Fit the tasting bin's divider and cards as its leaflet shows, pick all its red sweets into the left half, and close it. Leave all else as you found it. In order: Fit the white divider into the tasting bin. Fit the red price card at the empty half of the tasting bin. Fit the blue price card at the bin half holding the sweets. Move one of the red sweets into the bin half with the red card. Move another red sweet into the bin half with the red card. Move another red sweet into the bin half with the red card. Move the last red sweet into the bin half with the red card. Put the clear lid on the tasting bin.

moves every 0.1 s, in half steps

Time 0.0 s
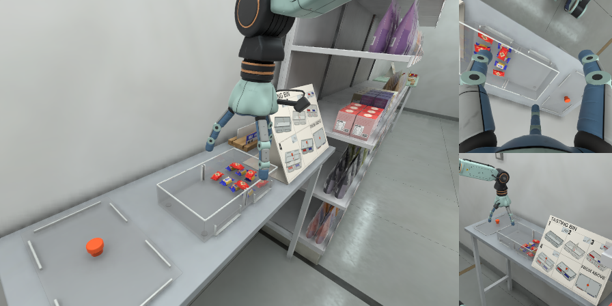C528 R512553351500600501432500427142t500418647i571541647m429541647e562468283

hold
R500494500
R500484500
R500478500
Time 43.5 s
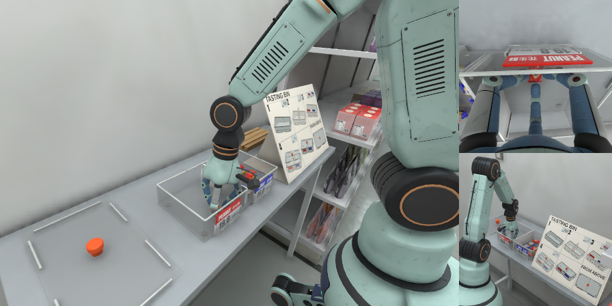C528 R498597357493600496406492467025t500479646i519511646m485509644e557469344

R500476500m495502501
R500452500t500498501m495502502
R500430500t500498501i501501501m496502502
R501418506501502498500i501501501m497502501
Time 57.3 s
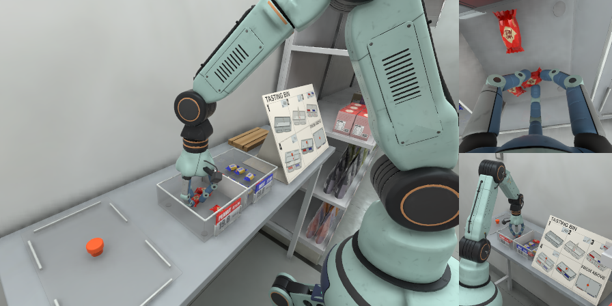C528 R483597363499600498401499486021t500482647i515509646m482510647e544475347

R500502500t500501499i499500500m502498499
Rt500499500i501500500m499501500
R500496500t500497500i503501500m497502500
R499478502t500495500i505503500m495502500
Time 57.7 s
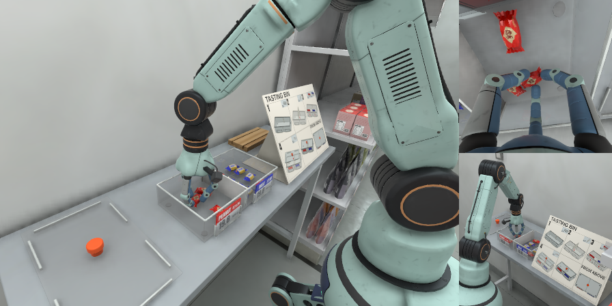C528 R483597363499600498401499486025t500480646i517510646m481512647e544475347

R499458502t500493500i506503500m495502500
R500436500t500495500m498501500
R503424502499496497500
R513428516501478496500i502501501
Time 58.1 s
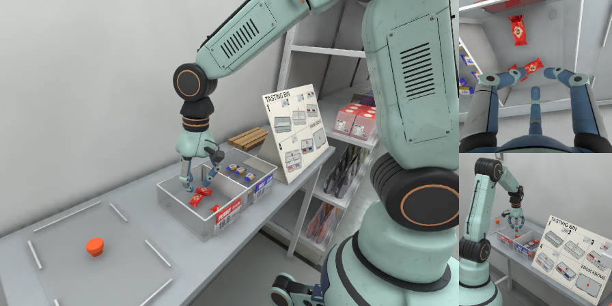C528 R483582364500600498402500483035t500474646i521512646m477513647e551471345

R526442534501458491500
R540460552502444489500
R550474566501438491500
R561492575499436490500
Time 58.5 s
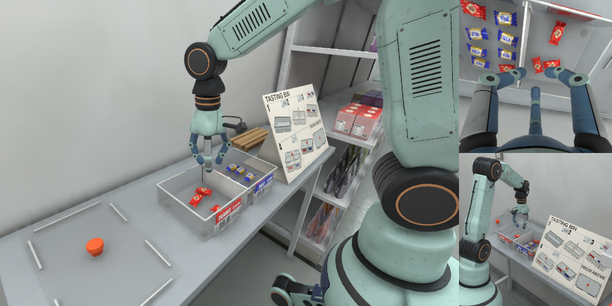C528 R493574376507600500417505444036t500474646i523513647m477513647e557469345

R564506578498436489500
R562516576499436487500
R557520573498440489500
R544516557497454491500
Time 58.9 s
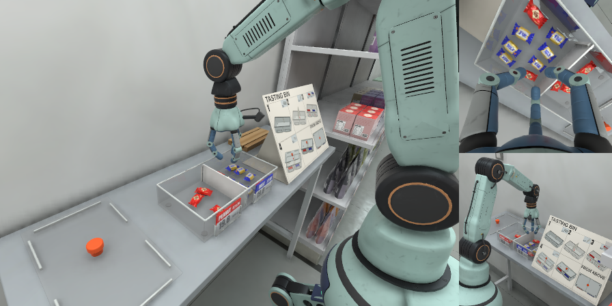C528 R506577392514599502450509414036t500474646i523513647m477513647e558469348

R533512538498468492500
R516508520501484496500
hold
R500500500
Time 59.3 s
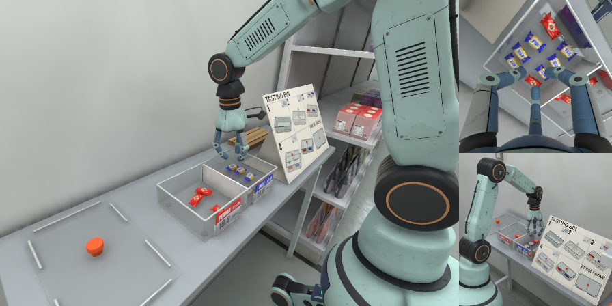C528 R509579396516599503460509409036t500474646i523513647m477513647e557470350

hold
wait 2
Rm490506501
Rm485508503
Rm485508503
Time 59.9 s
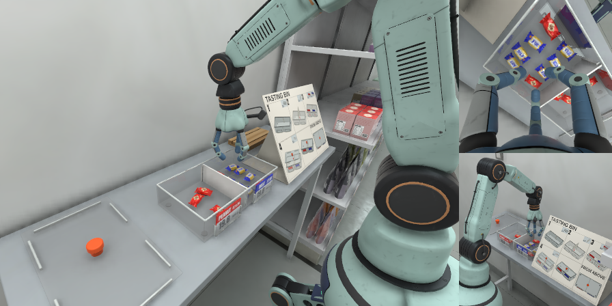C528 R509579396516599503460510409044t500474646i523513647m467519649e557470350

R500500500500498500500m485509501
Rm484509500
R500500500500500500500m484509499
Rm486508499
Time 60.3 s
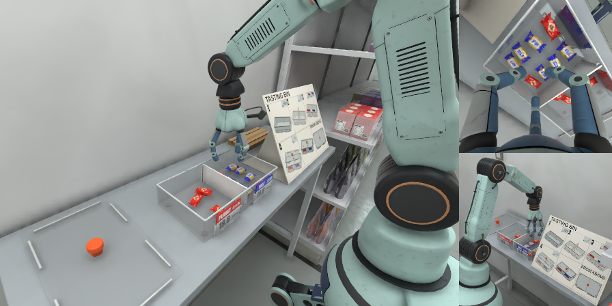C528 R509579396516599503460510409058t500474646i523513647m448530649e558470350

Rm489506499
Rm492505499
Rm493504499
Rm494504499
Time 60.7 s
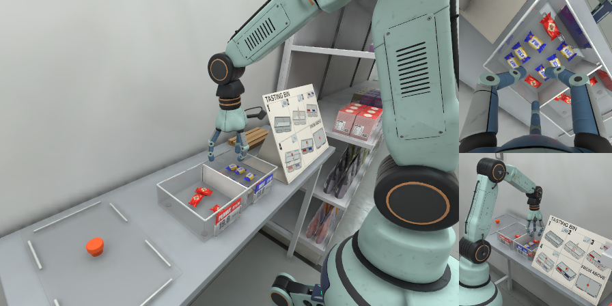C528 R509579396516599503460510409066t500474646i523513647m439535648e557470350

Rm495503499
R502502501500498500500m495503499
R500516507501486498500m495503499
R500532514503474499500m495502499
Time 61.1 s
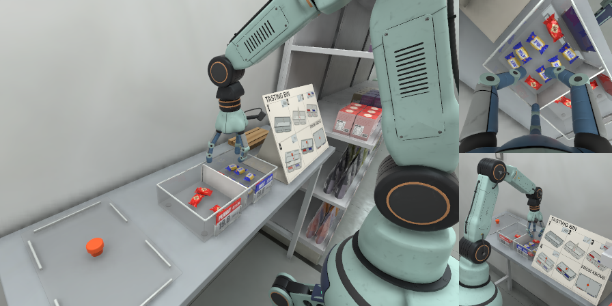C528 R509581397517599505467510406072t500474646i523513647m431540647e557470350

R497550512502480501500m497502499
R497558505502492501500
R497546501
R498530499
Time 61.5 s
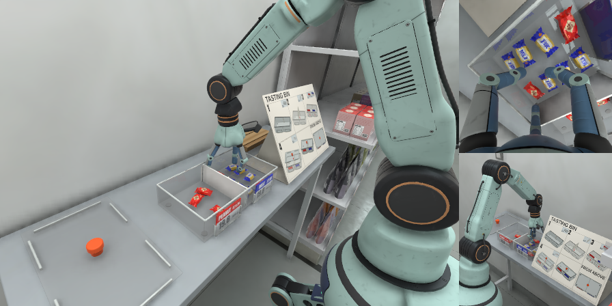C528 R509591398516598507473511404073t500474646i523513647m429541646e552473354

R501524498
R500520500
R500512500
hold
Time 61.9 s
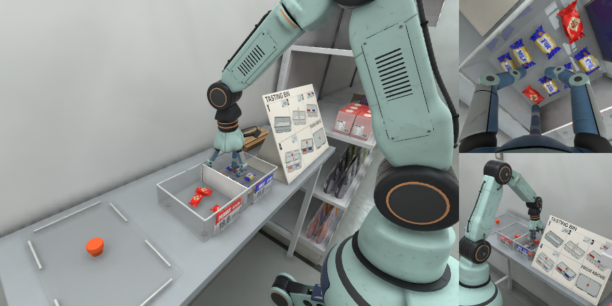C528 R509595398516599507473511404073t500474646i523513647m429541646e550474355

Rm499500500
hold
hold
R509500501
R521500501
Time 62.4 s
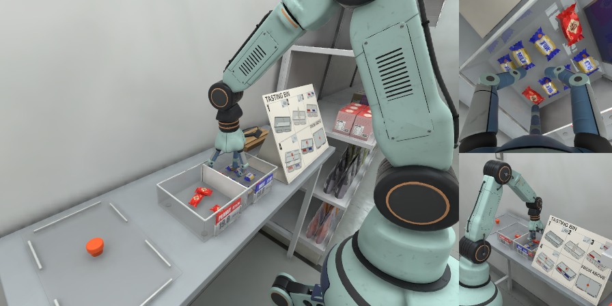C528 R510595398516599507473511404074t500474646i523513647m428541646e551474355

R525498502m501500500
R525498502
R523498501
R521496501
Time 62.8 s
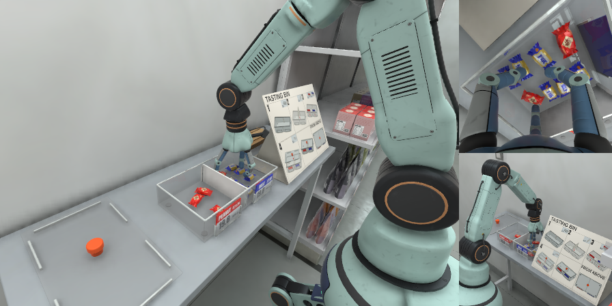C528 R515594398515599507473511404073t500474646i523513647m429541646e553472354

R513488502
R504482501
R500486500
hold
